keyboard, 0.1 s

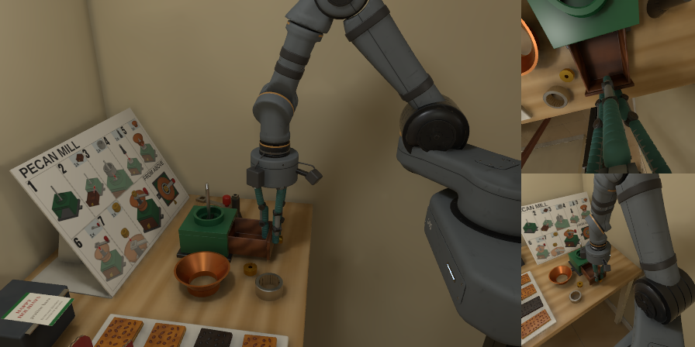R 28 496 741, 0 100 -1, -33 1 94, 18. Camera 544, 0 42 91, 100 0 0

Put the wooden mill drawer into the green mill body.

> a6 w3 x18
